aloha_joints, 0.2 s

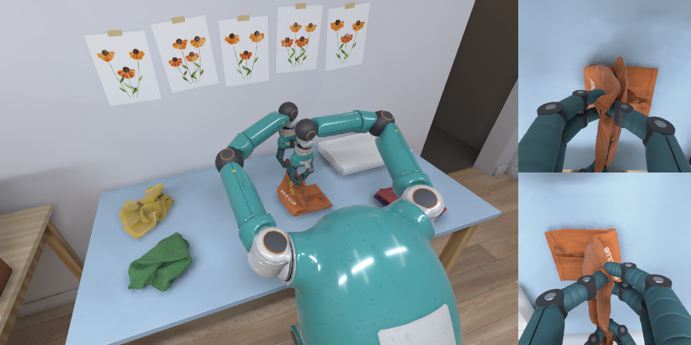R joints 138 47 -69 110 106 -97 6, 422 2 178, 14 0 -99, 1 100 0, 0, tips 0 -5 142, 12 7 144, -12 4 144. L joints 134 40 -71 77 -77 102 -22, 539 -2 176, 0 -1 -100, -1 -100 1, 0, tips 0 7 142, 12 -8 145, -12 -8 144. Torso joints 322. Base. Camera -324 360 843, 77 -21 -60, -30 -95 -6
[2.332, 0.690, -1.234, 1.338, -1.336, 1.779, -0.377, 0.00, 0.000, 0.007, 0.142, 0.012, -0.008, 0.145, -0.012, -0.008, 0.144, 2.401, 0.813, -1.213, 1.914, 1.842, -1.691, 0.098, 0.00, 0.000, -0.005, 0.142, 0.012, 0.007, 0.144, -0.012, 0.004, 0.144, 0.322, 0.000, 0.000, 0.000]

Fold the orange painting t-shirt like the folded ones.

[2.356, 0.755, -1.247, 1.362, -1.301, 1.793, -0.405, 0.00, 0.000, -0.018, 0.126, 0.012, 0.014, 0.133, -0.012, 0.012, 0.134, 2.439, 0.744, -1.207, 1.830, 1.853, -1.712, 0.096, 0.00, 0.000, 0.018, 0.126, 0.012, -0.013, 0.134, -0.012, -0.013, 0.134, 0.321, 0.000, 0.000, 0.000]
